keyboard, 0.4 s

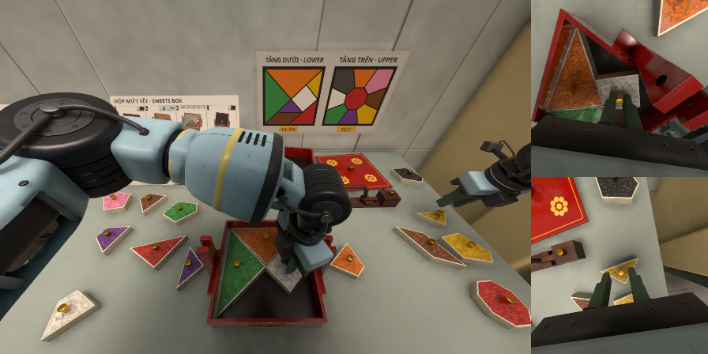R 500 368 313, 0 95 30, 100 0 0, 31. L 50 395 165, -15 99 -6, 39 1 -92, 13. Base. Head 0 41. Camera 450, 0 66 75, 100 0 0

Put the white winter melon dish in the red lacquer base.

L> d2 f5 w5 x13
